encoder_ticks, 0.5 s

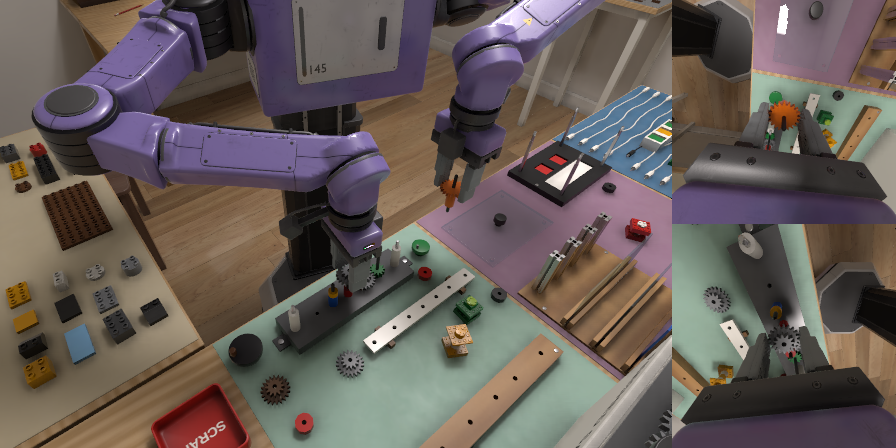R joints 82 40 87 111 -66 -102 2, 441 -105 881, 0 0 -100, -98 -19 0, 42. L joints 126 35 57 123 -47 -79 27, 387 97 965, 0 0 -100, 95 33 0, 42. Torso joints 743. Base. Camera 829 -254 1404, -67 22 -71, 31 95 0
2985,2507,3038,3313,1292,886,2072,42,3486,2449,2699,3452,1516,1148,2353,42,743,0,0,2048

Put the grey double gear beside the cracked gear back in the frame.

2958,2502,3022,3300,1247,918,2055,32,3486,2449,2699,3452,1516,1148,2353,32,743,0,0,2048
